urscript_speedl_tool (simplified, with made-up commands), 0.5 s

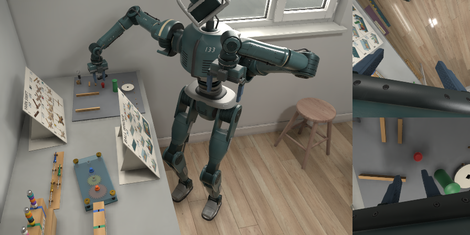R -450 1065 1677, -2 100 5, 87 0 50, 42. L 189 683 994, 0 100 0, 84 0 -54, 110. Base. Camera 1932, 1 63 78, 100 -2 0

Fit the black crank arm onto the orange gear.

right: speedl(in_tool([0.083, 0.036, 0.006, -0.04, 0.02, 0.72]), a=5)
right: rq_move(157)
left: speedl(in_tool([0.000, 0.000, 0.000, 0.00, 0.00, 0.00]), a=5)
left: rq_move(0)
set_base([0.000, 0.000, 0.000])
